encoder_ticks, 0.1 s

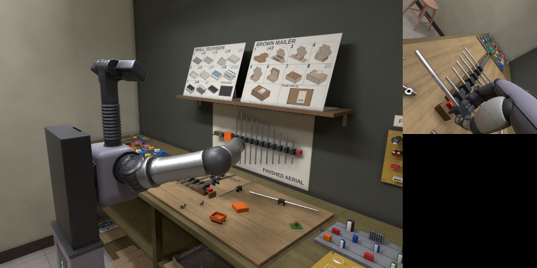R joints 123 60 57 103 -40 -62 -66, 449 -132 105, 1 4 -100, -4 100 4, 11, tips 13 27 105, 19 51 105, 5 50 105, -9 36 47. Torso joints 679. Base. Camera -330 -981 572, 62 75 -22, 77 -63 0
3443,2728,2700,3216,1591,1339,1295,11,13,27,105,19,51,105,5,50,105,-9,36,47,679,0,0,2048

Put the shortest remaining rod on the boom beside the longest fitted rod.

3418,2607,2725,3247,1588,1461,1403,0,14,45,98,18,44,103,4,41,101,-9,35,47,681,0,0,2048
